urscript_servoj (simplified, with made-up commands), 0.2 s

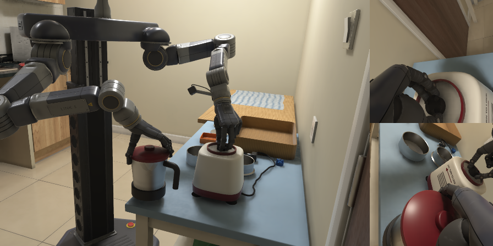R joints 44 65 -83 101 86 -70 -34, 422 -53 142, 0 0 -100, 9 100 0, 96, tips 14 -10 122, 21 120 114, 4 117 118, -13 116 116, -28 113 96. L joints 53 100 -107 103 73 -39 38, 522 179 167, 0 0 -100, -92 39 0, 22, tips 14 -28 124, 25 -66 125, 5 -65 125, -10 -41 57, -22 -41 51. Torso joints 544. Base. Camera 1133 -525 516, -72 63 -29, 65 76 5
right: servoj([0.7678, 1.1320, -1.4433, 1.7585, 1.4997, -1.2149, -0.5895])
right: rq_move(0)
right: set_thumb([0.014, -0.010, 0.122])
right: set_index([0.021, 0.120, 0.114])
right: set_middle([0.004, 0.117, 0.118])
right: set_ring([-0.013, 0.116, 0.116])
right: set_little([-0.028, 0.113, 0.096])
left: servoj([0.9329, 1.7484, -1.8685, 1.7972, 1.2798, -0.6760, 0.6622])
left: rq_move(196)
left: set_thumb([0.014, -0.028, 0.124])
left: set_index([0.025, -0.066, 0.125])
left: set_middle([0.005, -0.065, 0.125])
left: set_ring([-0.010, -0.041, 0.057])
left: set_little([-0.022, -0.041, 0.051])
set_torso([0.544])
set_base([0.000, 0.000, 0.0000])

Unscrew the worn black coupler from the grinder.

right: servoj([0.7687, 1.1342, -1.4409, 1.7617, 1.5013, -1.2156, -0.5880])
right: set_thumb([0.013, 0.029, 0.123])
right: set_index([0.018, 0.099, 0.120])
right: set_middle([0.005, 0.099, 0.122])
right: set_ring([-0.011, 0.105, 0.120])
right: set_little([-0.028, 0.114, 0.095])
left: servoj([0.8575, 1.7426, -1.8550, 1.8470, 1.0421, -0.9040, 1.1686])
left: rq_move(235)
left: set_thumb([0.017, -0.052, 0.116])
left: set_index([0.021, -0.052, 0.121])
left: set_middle([0.006, -0.053, 0.120])
left: set_ring([-0.011, -0.043, 0.056])
left: set_little([-0.021, -0.041, 0.051])
